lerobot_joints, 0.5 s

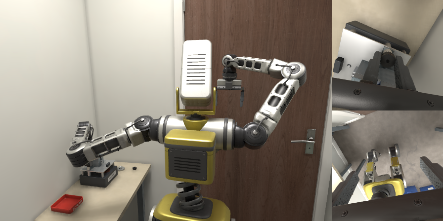R joints 148 32 -106 101 -40 98 -115, 322 -114 465, 0 0 -100, 0 -100 0, 110. L joints 122 127 -110 98 -108 99 167, 162 618 135, 0 0 -100, -24 97 0, 25. Torso joints 445. Base. Camera -868 -159 707, 93 29 -23, 29 -96 -2
{"right_j1.pos": 148.2, "right_j2.pos": 32.5, "right_j3.pos": -106.3, "right_j4.pos": 101.4, "right_j5.pos": -39.8, "right_j6.pos": 98.1, "right_j7.pos": -114.5, "right_grip.pos": 100, "left_j1.pos": 122.0, "left_j2.pos": 126.7, "left_j3.pos": -110.1, "left_j4.pos": 97.8, "left_j5.pos": -107.7, "left_j6.pos": 98.6, "left_j7.pos": 166.9, "left_grip.pos": 23, "t1.pos": 445.3, "forward.pos": 0.0, "left.pos": 0.0, "turn_left.pos": 0.0}

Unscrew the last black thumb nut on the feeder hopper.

{"right_j1.pos": 148.2, "right_j2.pos": 32.5, "right_j3.pos": -106.3, "right_j4.pos": 101.4, "right_j5.pos": -39.8, "right_j6.pos": 98.1, "right_j7.pos": -114.5, "right_grip.pos": 100, "left_j1.pos": 119.8, "left_j2.pos": 126.2, "left_j3.pos": -109.5, "left_j4.pos": 97.8, "left_j5.pos": -106.4, "left_j6.pos": 97.2, "left_j7.pos": 155.9, "left_grip.pos": 36, "t1.pos": 445.3, "forward.pos": 0.0, "left.pos": 0.0, "turn_left.pos": 0.0}
